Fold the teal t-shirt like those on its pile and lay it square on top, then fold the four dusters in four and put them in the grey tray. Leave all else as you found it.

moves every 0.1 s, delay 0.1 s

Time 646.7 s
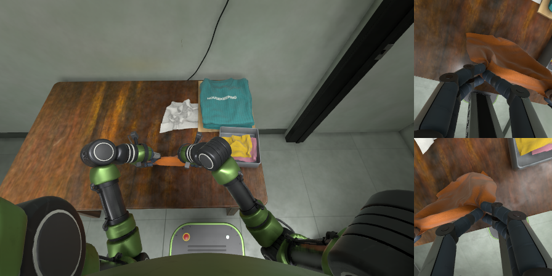C560 R487670324495597522597511477000t500492645i512504646m488504647e558655249 L447670324505597522596489525000t500508645i512496646m488496647e452654233 E500560

R501471499e501471499 L500471499e500471500
R501471499e500471499 L500471499e500471500
R500472499e501471499 L500472499e500471499
R500471499e501471499 L501471499e500471499
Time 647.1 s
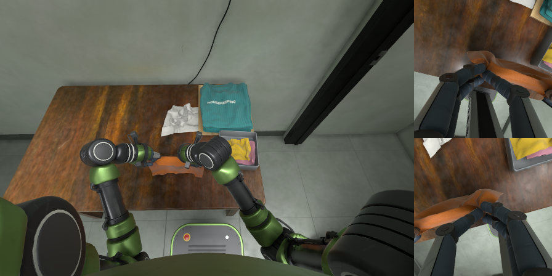C560 R488667322495597522597511477000t500492645i512504646m488504647e558653247 L448667322505597522596489525000t500508645i512496646m488496647e453652231 E500560

R500472499e501471499 L501472499e501471498
R501476499e502471497 L501476498e501470497
R501484499e502478497 L500484498e501478497
hold
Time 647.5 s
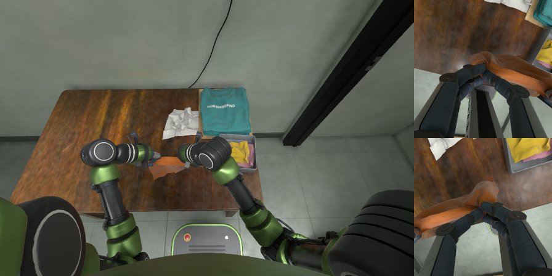C560 R486671321495597522597511476000t500492645i512504646m488504647e556656246 L447671322505597522597489524000t500507645i512496646m488496647e451655230 E500560

L500497499
hold
hold
hold
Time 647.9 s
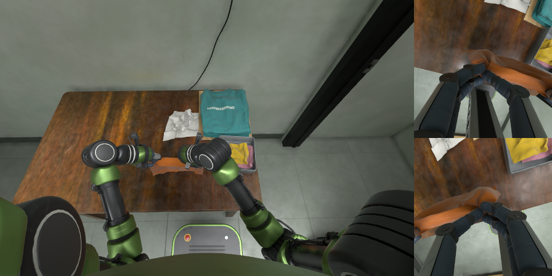C560 R486673319495598522597510477000t500492645i512504646m488504647e557656243 L446673318505597522596489525000t500508645i512496646m488496647e452655227 E500560

hold
hold
hold
hold
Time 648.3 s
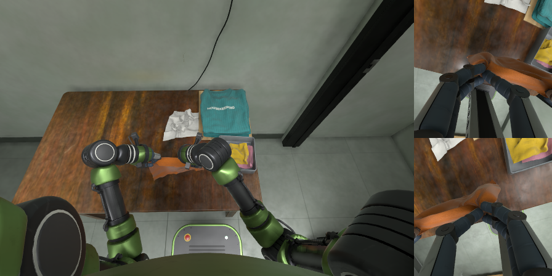C560 R486673319495598522597510477000t500492645i512504646m488504647e557656243 L446673318505597522596489525000t500508645i512496646m488496647e452655227 E500560

hold
hold
hold
hold
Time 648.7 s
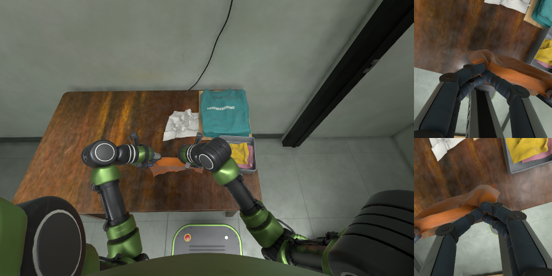C560 R486673319495598522597510477000t500492645i512504646m488504647e557656243 L446673318505597522596489525000t500508645i512496646m488496647e452655227 E500560

hold
hold
hold
hold
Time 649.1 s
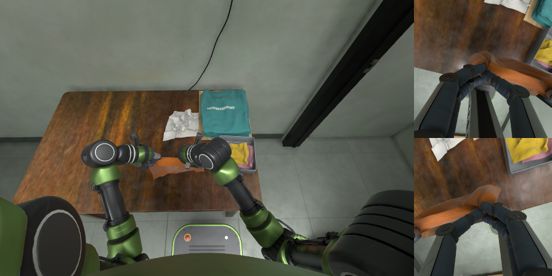C560 R486673319495598522597510477000t500492645i512504646m488504647e557656243 L446673318505597522596489525000t500508645i512496646m488496647e452655227 E500560

hold
hold
hold
hold
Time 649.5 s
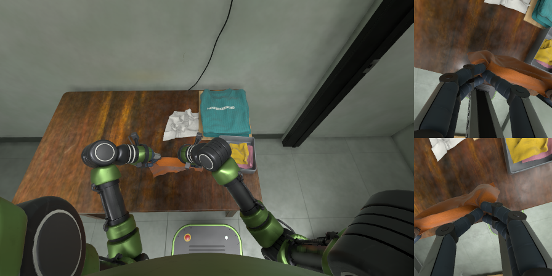C560 R486673319495598522597510477000t500492645i512504646m488504647e557656243 L446673318505597522596489525000t500508645i512496646m488496647e452655227 E500560

hold
hold
hold
hold
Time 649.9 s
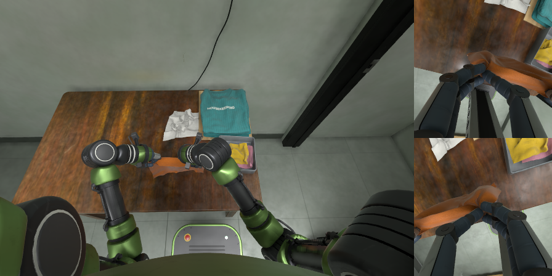C560 R486673319495598522597510477000t500492645i512504646m488504647e557656243 L446673318505597522596489525000t500508645i512496646m488496647e452655227 E500560

hold
hold
hold
hold
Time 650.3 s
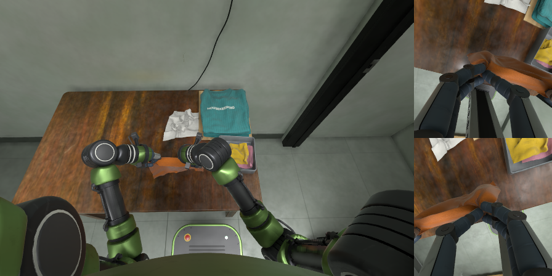C560 R486673319495598522597510477000t500492645i512504646m488504647e557656243 L446673318505597522596489525000t500508645i512496646m488496647e452655227 E500560

hold
hold
hold
hold
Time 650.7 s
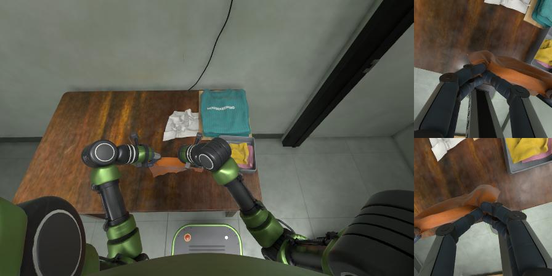C560 R486673319495598522597510477000t500492645i512504646m488504647e557656243 L446673318505597522596489525000t500508645i512496646m488496647e452655227 E500560

hold
hold
hold
hold
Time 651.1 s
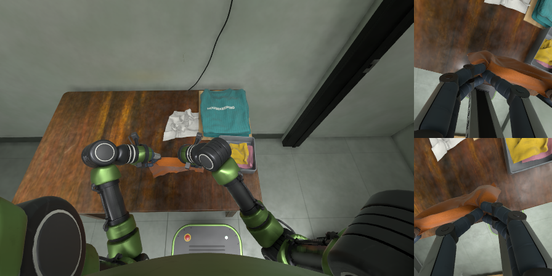C560 R486673319495598522597510477000t500492645i512504646m488504647e557656243 L446673318505597522596489525000t500508645i512496646m488496647e452655227 E500560

hold
hold
hold
hold
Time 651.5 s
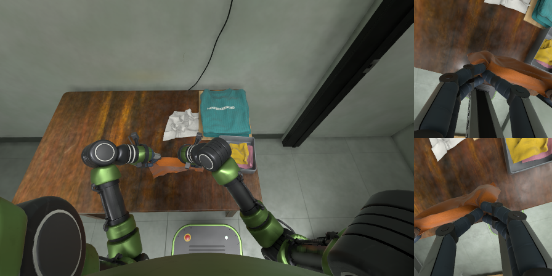C560 R486673319495598522597510477000t500492645i512504646m488504647e557656243 L446673318505597522596489525000t500508645i512496646m488496647e452655227 E500560

hold
R500502499 L500501500
R500504500 L500504501
R501508503 L500507503
R501510505 L500510505500501501500
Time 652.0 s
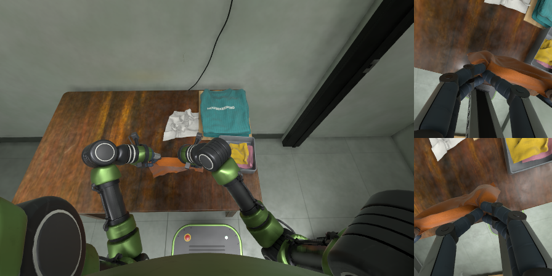C560 R486674319495598522597510477000t500492645i512504646m488504647e557656243 L446673319505597522596489525000t500508645i512496646m488496647e452655227 E500560

R501512508500499499500 L501513508
R500514511 L501514511
R500514514500498499500 L501515513500501501500
R501515516 L500515515
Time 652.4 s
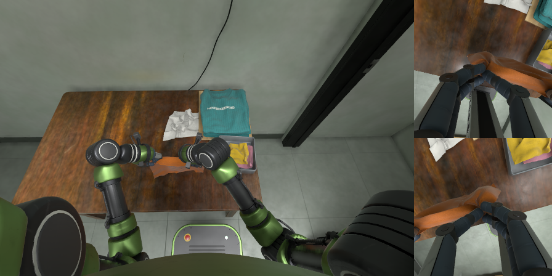C560 R486677321495598521597510477000t500492645i512504646m488504647e557656243 L446677321505597522597490524000t500508645i512496646m488496647e451655228 E500560

R501515517500498499500 L500515516500502501500
R500515517 L500514517
R500514517500499499500 L500514517500502501500
R501514517500499499500 L501514517
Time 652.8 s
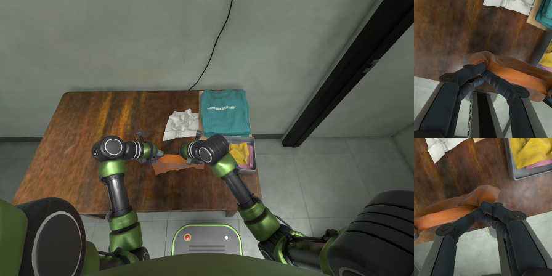C560 R486683327496598521597509479000t500492645i512504646m488504647e554656246 L446683327504598522597491522000t500508645i512496646m488496647e449656232 E500560

R501514517500499499500 L501514518500501501500
R501515518500498499500 L501514518500501501500
R501515519 L500515519500501501500
R500515519500498499500 L500516519500502501500
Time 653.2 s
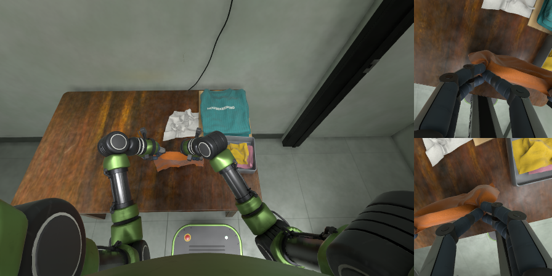C560 R486688333497598520598507481000t500492645i512504646m488504647e552656250 L446687333503598521597492521000t500508645i512495646m488496647e448656237 E500560

R500516520 L500517520500502501500
R500518520501499499500 L501517520501502501500
R501518520501499499500 L501518520501502502500
R500519520501498499500 L501518520
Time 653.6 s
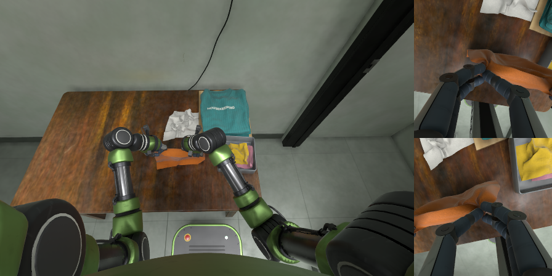C560 R486693340497598521598506482000t500492645i512504646m488504647e550655254 L446693339503598521598493519000t500508645i512495646m488496647e446656242 E500560

R501519520501498499500 L500519520501501501500
R501519521 L500519520501501501500
R501519521501499499500 L500519521502502501500
R500519521502498499500 L501519521
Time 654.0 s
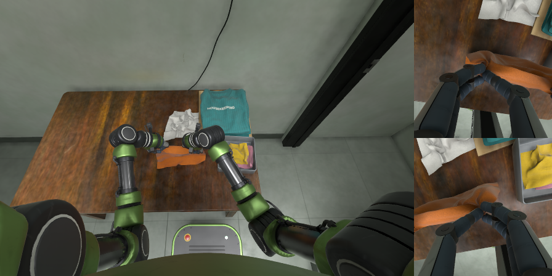C560 R486699346498598521599505484000t500492645i512504646m488504647e548655258 L446699346502598522598494517000t500508645i512495646m488496647e445656248 E500560

R500519521 L501519521502502501500
R501519521502498499500 L501519521
R501519521 L501519521502502502500
R501520520502498499500 L501519521
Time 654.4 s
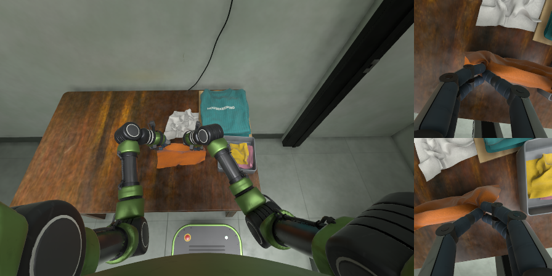C560 R486706353499597523599504486000t500492645i512504646m488504647e546653263 L446705353501597523599495515000t500508645i512496646m488496647e444656253 E500560

R500519521502498499500 L500519521502502502500
R501519520502498499500 L500519520502501501500
R501516518502499499500 L500516517502501501500
R501513514502499499500 L501513514502501501500
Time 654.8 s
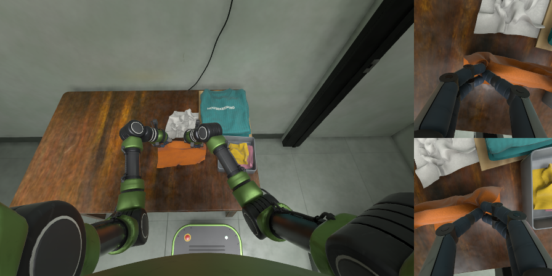C560 R486711359499597524599504488000t500492645i512504646m488504647e544652267 L446711359500597525599496514000t500508645i512496646m488496647e444655258 E500560

R501508508 L501508509
hold
hold
R500499500
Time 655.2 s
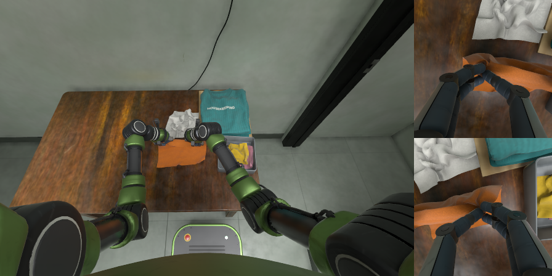C560 R486715363500597525599503489000t500492645i512504646m488504647e543651270 L446715363500597526599497513000t500508645i512496646m488496647e443654261 E500560

hold
hold
hold
hold
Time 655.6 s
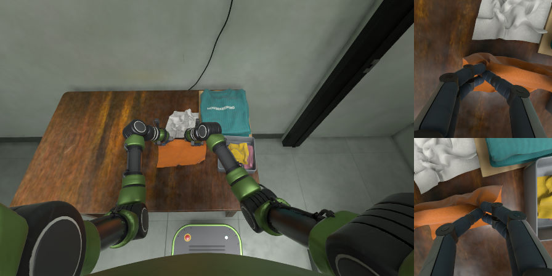C560 R486715363500597526599503489000t500492645i512504646m488504647e543651270 L446715363500597526599497513000t500508645i512496646m488496647e443654261 E500560

R501502499 L500502499
R501505498499499500500 L500505498499500500500
R500510498498498500500 L500510497498500500500
R500513498497497500500 L500514496497500500500
R500516497496496500500 L500517494496500501500
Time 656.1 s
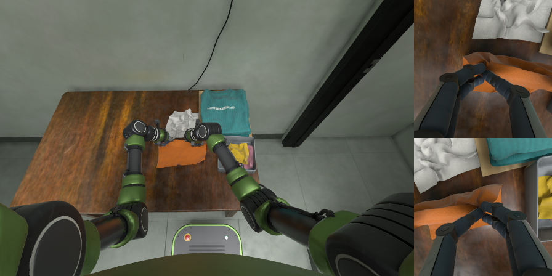C560 R486717363500597525599503490000t500492645i512504646m488504647e542650271 L446717363500597525599497513000t500508645i512496646m488496647e443654262 E500560

R500517496495496499500 L500517492495500501500
R500517493495495499500 L500516489495500501500
R499516490495495499500 L499515486495499501500
R500516487495495499500 L499515484495499501500
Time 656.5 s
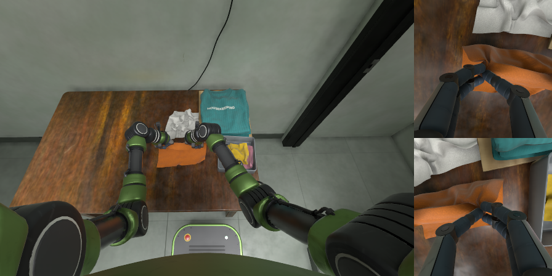C560 R485722362500598520600502494000t500492645i512504646m488504647e541649274 L446722361499598521599498513000t500508645i512496646m488496647e443654262 E500560

R499515486494495499500 L499514482495499500500
R499515486494495499500 L499514482494500500500
R499515486494495499500 L499515483494501500500
R499515486495495499500 L499515484494501501500
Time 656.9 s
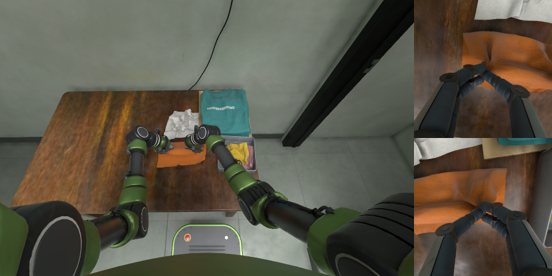C560 R485727357500599513600500500000t500492645i512504646m488504647e540649276 L445727355499599514599499514000t500508645i512496646m488496647e443654261 E500560

R499515486495495499500 L499515485495502501500
R499515487495495499500 L500515485495502501500
R500515487495495499500 L500515486495502500500
R500515489495496499500 L500515487495502500500
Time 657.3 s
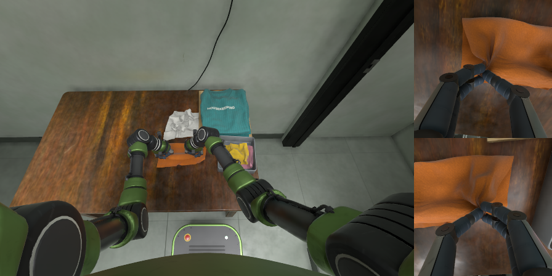C560 R485732354501600509600499505000t500492645i512504646m488504647e539648277 L445732351498600509599501512000t500508645i512495646m488496647e443654261 E500560

R500514490496497499500 L500515489496501500500
R500513492497498499500 L501513491497501501500
R501510494498498500500 L501511493498501501500
R501506496
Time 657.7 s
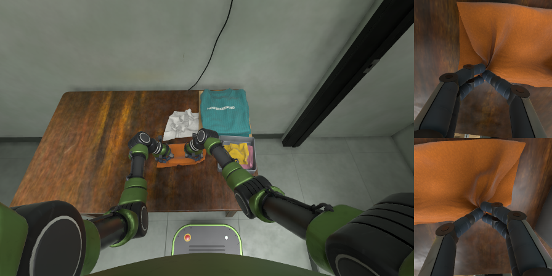C560 R484737351502600504600498509000t500492645i512504646m488504647e538647279 L445737347498600504599501510000t500508645i512495646m488496647e443654262 E500560

hold
R501500498500500500500
hold
hold
hold
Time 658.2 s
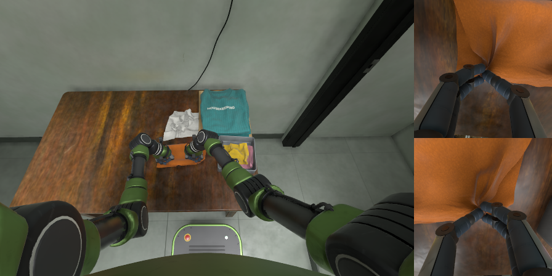C560 R485738350502600503600498510000t500492645i512504646m488504647e538646280 L445738346498600503600502510000t500508645i512496646m488496647e443654262 E500560

hold
R501503498500503500500 L500503497500497500500
R501506496500505500500 L500506495500495500500
R501509495498507500500 L500508494498493499500
R500508495497506500500 L501508495497494499500
hold
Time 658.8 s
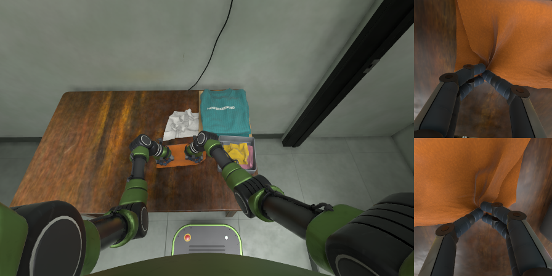C560 R485740349502600502600498505000t500492645i512504646m488504647e537646280 L445740345498600502599502515000t500508645i512495646m488496647e443654261 E500560

R500503498
R501502498499501500500 L500502498499499500500
hold
hold
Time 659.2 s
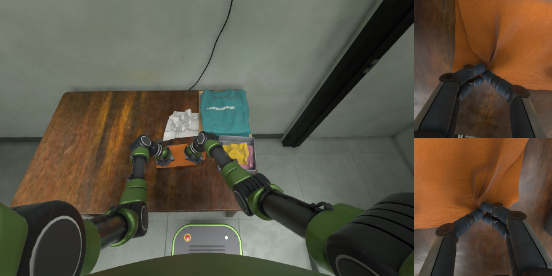C560 R484741349502600500600498502000t500492645i512505646m488504647e537646281 L445741345499600500599501517000t500507645i512496646m488496647e443654262 E500560

L500502499
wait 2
R503502498 L499502498
R504502498t500506498i500497498m500496498 L497502498t500494497i500503498m500504497
R505502498t500491500i500511500m500511500 L496502497t500509500i500488501m500489500
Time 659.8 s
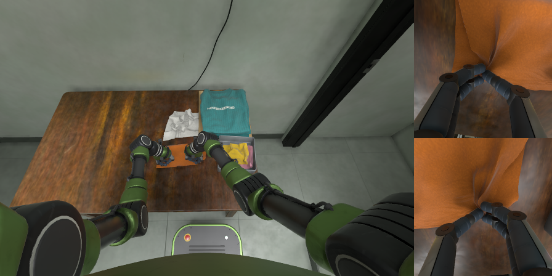C560 R484741349502600500600498502000t500492645i512505646m488504647e537646281 L445741345499600500598501518000t500507645i512496646m488496647e443654263 E500560

R506502499t500478501i500522500m500524500 L495502497t500522501i500477501m500476500
R506501499t500475501i500524501m500526500 L495501498t500525501i500473501m500474500
R505500499t500476500i500520500m500522500 L495500498t500520500i500481500m500479500
R505500498t500482500i500514500 L496500498t500514499i500489499m500487499
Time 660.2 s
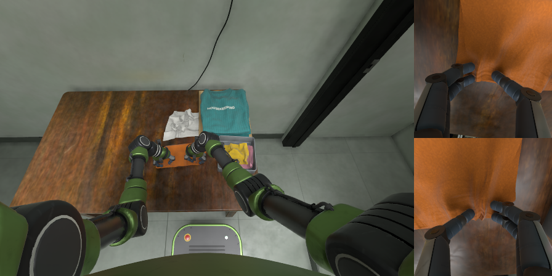C560 R486741349502600500600498502039t500471645i512526646m488528647e538646280 L443741345499600500598501517040t500529645i512472647m488472647e443654262 E500560

R506500499t500487500i500510500m500505500 L496500498t500509500m500495500
R506500499t500492500i500508500m500501500 L496499498i500498500
R506500499t500497500i500502500m500499500 L496499499t500502500i500501500
R505500499t500509499i500494499m500495499 L496499499t500494500i500504500m500504500
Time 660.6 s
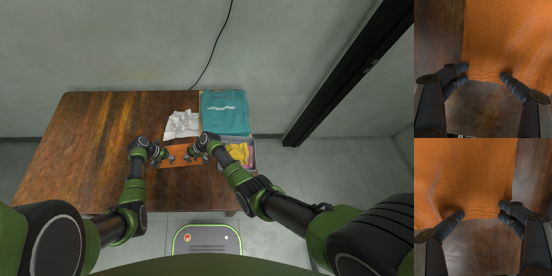C560 R487741349502600499600498502057t500460645i512534646m488533646e538647280 L442741344499600500598501517053t500537645i512468646m488467647e442654262 E500560

R505500499t500517498i500487498m500490498 L496499499t500487498i500508499m500508499
R505500500t500519497i500486498m500489498 L496499498t500483497i500511498m500512498
R506500500t500514498i500489499m500491499 L496499498m500509498
R505499500t500506500m500494500 L496499498t500494499i500506499
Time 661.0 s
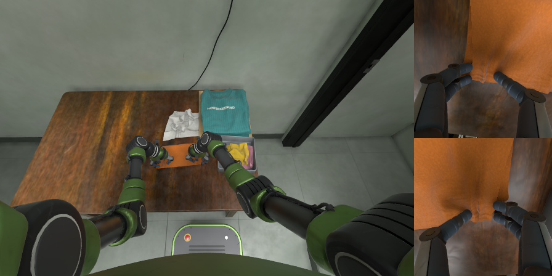C560 R489742349502600499600498502031t500475643i512523645m488524645e539647279 L441741344499600500598501517031t500524643i512476645m488476645e442654262 E500560

R505499499t500501501 L496499498t500509503i500493502m500493502
Rt500499502i500499501 Lt500513503i500489502m500489502
Rt500498501m500500501 Lt500511502
Rt500498501 Lm500495500
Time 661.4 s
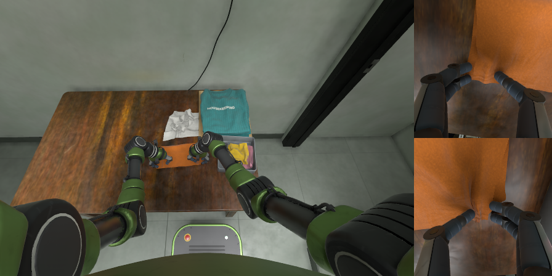C560 R490742349502600499600498502024t500478644i512519645m488519645e540647279 L439741344499600500598501517044t500531645i512470647m488470647e442654262 E500560

Ri500500501
hold
Rt500498501
R501499499m500501500
R502499499
R503498499 L500498500
R504497499 L500496500
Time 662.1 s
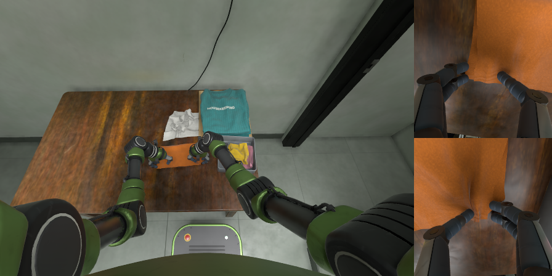C560 R490741349502600499600498502027t500476645i512519646m488521646e540647279 L439741344499600500598501517048t500533645i512468647m488468646e442654262 E500560

R504495499i500501500 L501494500
R503492499 L501492499
R502489499 L502490499500501500500
R501487499500499500500t500497501i500507501m500505501 L502487499
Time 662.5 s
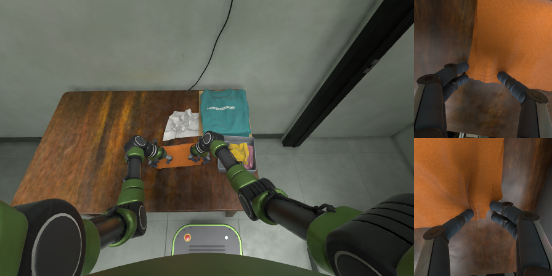C560 R491740348502600499600498502028t500476645i512519646m488521646e541648278 L439740344499600500598501517048t500533645i512468647m488468646e442654262 E500560

R501486500t500491501i500513501m500511501 L503486499501502500500
R500485501501498500500t500492500 L504485498
R499484503502498500500 L505483499502502501500
R497483505502497500500 L506482499503502501500
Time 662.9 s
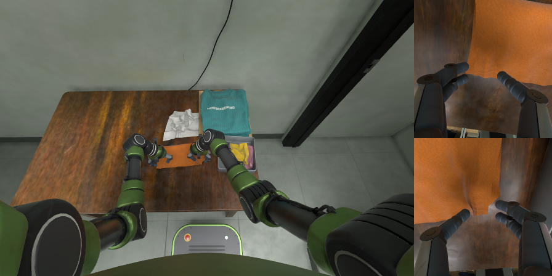C560 R491736349502600500600498503045t500468646i512530647m488530647e542649276 L440736344499600501599501516048t500533645i512468647m488468646e442654260 E500560

R495483506502497500500 L506483499504503501500
R495484506502498500500 L506485498504502501500
R496488504 L505489499504502500500
R498493503501499500500 L503493499502501500500
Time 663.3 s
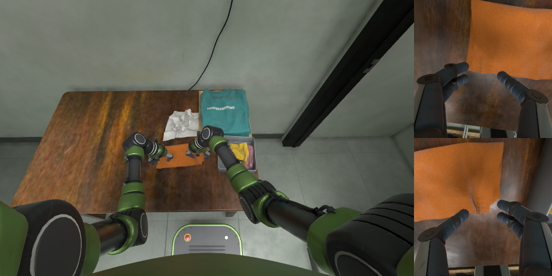C560 R490731351502600502600498506048t500467645i512532647m488531647e541649276 L442731344497600505599502513048t500533645i512468647m488468646e443655257 E500560

hold
hold
R501499499
hold
hold
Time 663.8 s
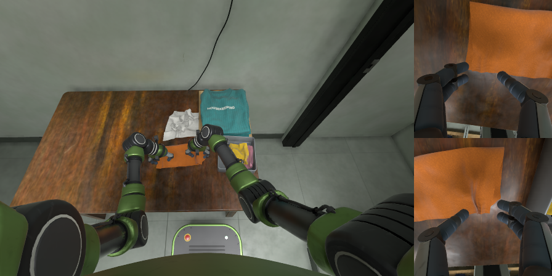C560 R489730352502600503600498507048t500467645i512532647m488531647e541649276 L442730344498600506599502513048t500533645i512468647m488468646e444655255 E500560

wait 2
Re500505500 Le500505500
Re501510499 L501498499e500509499
R500499499e501515497 Le500514498
R500498499e502518497 Le501517498
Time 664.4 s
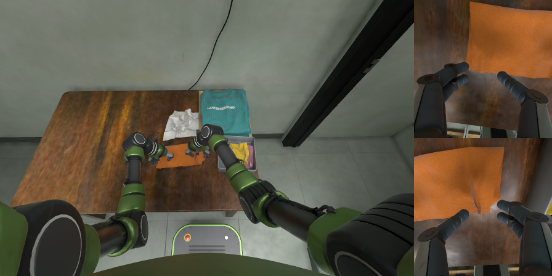C560 R489729352502600503600498507048t500467645i512532647m488531647e541649276 L442729344498600506599502513048t500533645i512468647m488468646e444656255 E500560

Re502521496 Le500520498
Re502525496 Le500523498
Re502527497 Le500526498
R501499499e502529497 L500499499e500528499
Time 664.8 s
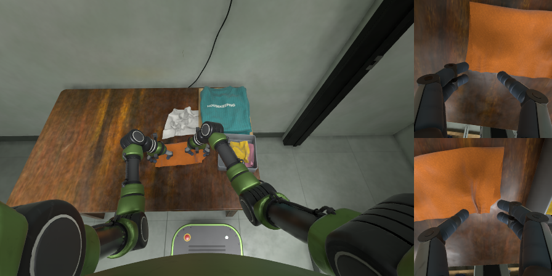C560 R490724354502600503600498506048t500467645i512532647m488531647e542651277 L443724347498600506599502512048t500533645i512468647m488468646e444657257 E500560

Re501530498 Le500529500
Re501530498 Le500529500
Re500529499 Le500529501
Re500529500 Le500528502
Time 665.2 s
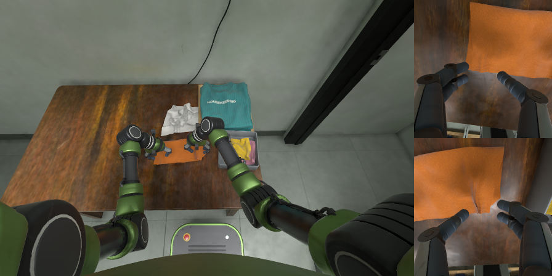C560 R485712353502600503600498506048t500467645i512532647m488531647e538650274 L438712346498600506599502512048t500533645i512468647m488468646e439656255 E500560

Re500527501 Le500527502
Re499525502 Le500525503
Re499522502 L501500499e499522503
R500500500e499518502 Le499519503
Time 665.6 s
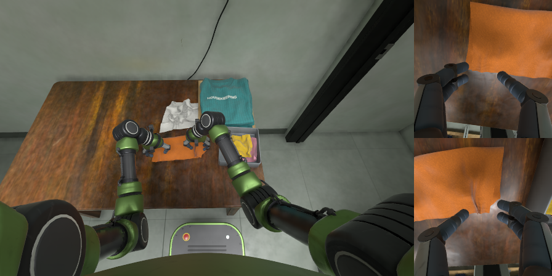C560 R490706357502600503600498507048t500467645i512532647m488531647e544651279 L443706349498600506599502513048t500533645i512468647m488468646e445656259 E500560

Re499514502 Le499515503
hold
R501500499
hold
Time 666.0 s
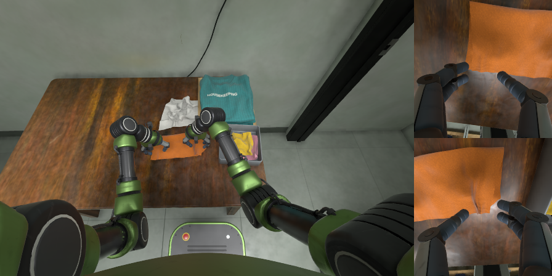C560 R493696354502600503600498506048t500467645i512532647m488531647e546646275 L446696346498600506599502512048t500533645i512468647m488468646e447651257 E500560

hold
R501499503t500504501i500496500m500496500 L503500500t500496500i500504500m500504500
R500498507t500504499i500496499m500496499 L507500500i500503500m500503500
R500497513499500501500t500503500m500497500 L512500501501501501500t500497500i500503500
R500497517t500505499i500496499m500496499 L516501501t500496499i500504499m500503499
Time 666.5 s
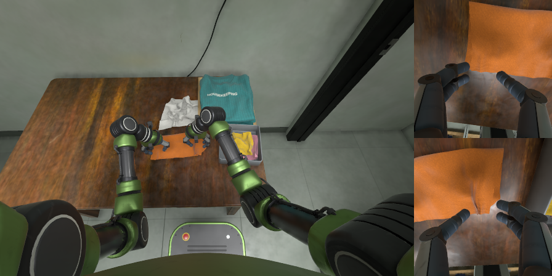C560 R493695355502600503600498506041t500470645i512529647m488529646e546645277 L447695347498600506599502512042t500530645i512471647m488471646e447651257 E500560

R501496520499501501500t500508498i500493499m500493499 L520501502502502501500t500491498i500508499m500508499
R501495522499501501500t500500501i500500501m500500501 L522501502t500498500i500502500m500502500
R500496521t500497501m500502501 L523501502t500502501i500498501m500499501
R500496519499500501500i500503501 L522501503501501500500
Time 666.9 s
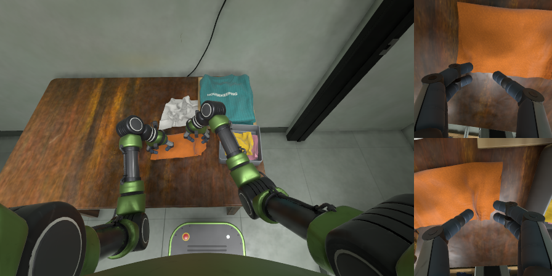C560 R493694361501600501600499505032t500476644i512525646m488524646e544643281 L452695347497600507599503510032t500524644i512476646m488475646e448651256 E500560

R500497517499500501500m500502500 L522503503
R500498515 L523504503500502500500i500499500
R499498513 L524507503
R499499511499500500500 L524509503500502501500
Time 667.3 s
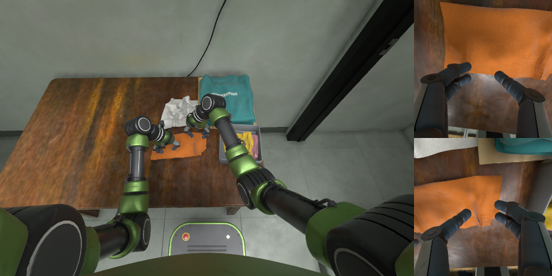C560 R493693367500600500600500505039t500471646i512527647m488528647e543640287 L459696348497600508600503509039t500528645i512472647m488473647e449651257 E500560

R498499510 L522511503
R497499509 L520513502500501500500
R495499508499500500500 L516514502
R494499507 L511515500
